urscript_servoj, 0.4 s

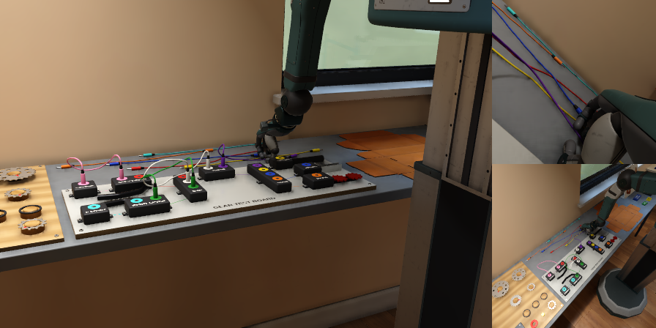R joints 86 90 81 -32 0, 113 -558 -2, 1 -7 -100, 7 -100 7, 10, tips 17 29 106, 18 64 107, 6 43 74. Torso joints 897. Base. Camera 660 678 426, -35 -89 -31, -93 36 2
servoj([1.5025, 1.5748, 1.4063, -0.5560, 0.0030])
rq_move(230)
set_thumb([0.017, 0.029, 0.106])
set_index([0.018, 0.064, 0.107])
set_middle([0.006, 0.043, 0.074])
set_torso([0.897])
set_base([0.000, 0.000, 0.0000])

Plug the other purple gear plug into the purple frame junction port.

servoj([1.5012, 1.5191, 1.4677, -0.5620, 0.0039])
rq_move(234)
set_thumb([0.018, 0.032, 0.105])
set_index([0.018, 0.062, 0.107])
